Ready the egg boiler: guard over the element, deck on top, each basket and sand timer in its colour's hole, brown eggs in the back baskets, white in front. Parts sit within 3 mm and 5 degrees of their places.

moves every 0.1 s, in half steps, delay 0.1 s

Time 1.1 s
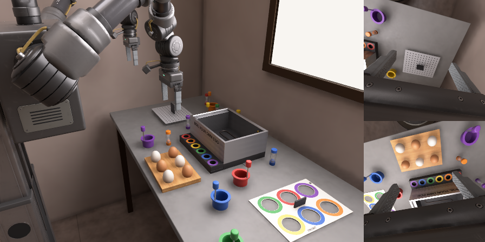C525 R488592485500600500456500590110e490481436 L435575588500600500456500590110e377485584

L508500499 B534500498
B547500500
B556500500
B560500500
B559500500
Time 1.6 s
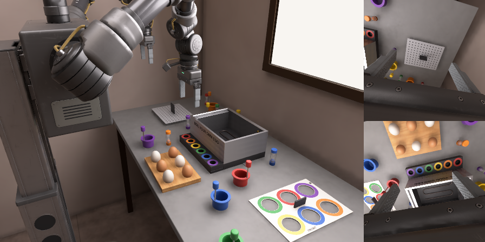C525 R511593496500600500456500590110e511481446 L459576599500600500456500590110e399485594

B554500501
B545500501
B531500500
B516500500
B504500493
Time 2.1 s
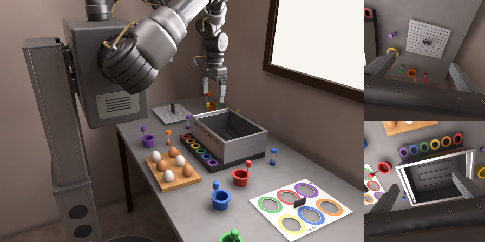C525 R531593505499600500456500590110e530481455 L478576608499600500456500590110e418485603

B499500478
R495496493 L495494493 B499500459
R505500493 L507498495 B500500447
B500500447
B500500459
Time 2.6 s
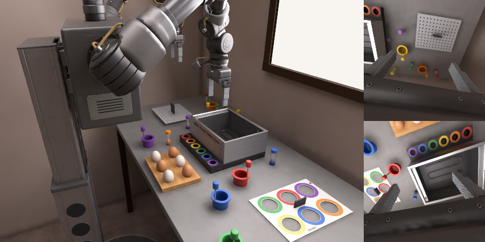C525 R536593487500600500471500596110e528481440 L500576597500600500471500596110e438485602

L496500501 B500500478
hold
R491496506 L487500504
hold
R504502501
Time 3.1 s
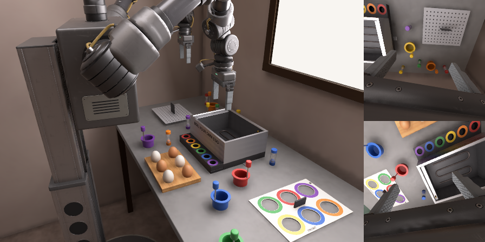C525 R535592485500600500473500596110e528481436 L501576596500600500473500596110e443485602

hold
hold
hold
hold
hold
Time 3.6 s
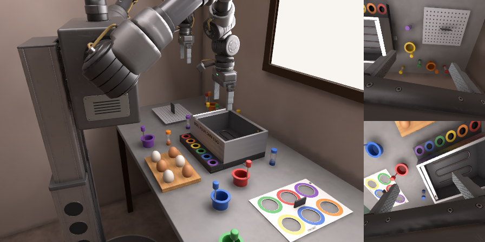C525 R536592485500600500473500596110e528481436 L502575596500600500473500596110e443485602

hold
R512500474500514500500
R524500446500528500500
R533500418500542500500e536502421
R539500402500548500500e552520396
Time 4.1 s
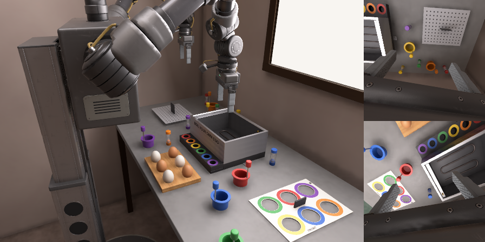C525 R540593476500600500490500599110e532481428 L502576596500600500473500596110e443485602

R542500398500552500500e554530382
R544500398500552500500e546534381
R542500398500552500500e535536381
R541500402500552500500e524534389
R533500418498544500500e512526413
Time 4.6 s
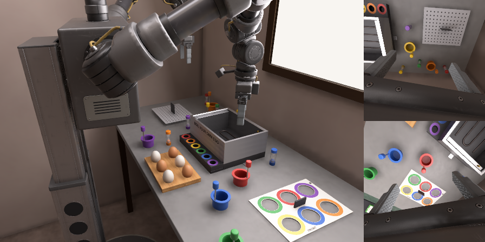C525 R552593448500600501539499592110e542489397 L502576595500600500473500596110e443485602

R525500439498532500500e506520438
R513500467498516500500e504514465
R504500489e502504488
hold
hold
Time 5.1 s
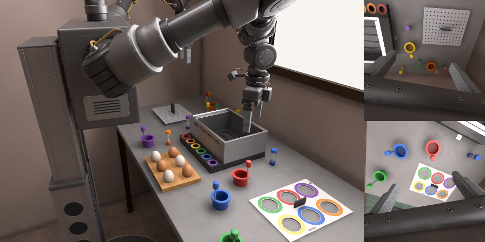C525 R554593442500600500549500587110e543492389 L502576595500600500473500596110e443485602

hold
hold
L498498502
L495496509
L490494516502498498500
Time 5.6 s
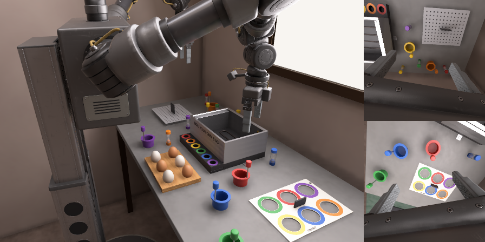C525 R554593442500600500548500587110e543492389 L502575596500600500473500596110e443485602

L485492523
L480492528504498497500e474494500
L475490532504498497500e469492499
L471488535504498497500e462494502
L468488540504498497500e458498505
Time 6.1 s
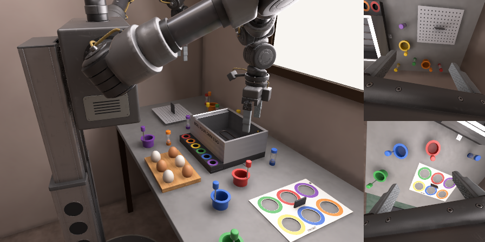C525 R554593442500600500548500587110e543492389 L496573604503600502471498596110e435484603

L463490545503496495500e452500506
L457492548503496495500e446502507
L451494546503498495500e442506505
L449496545503498495500e442510505
L447500545e438514506
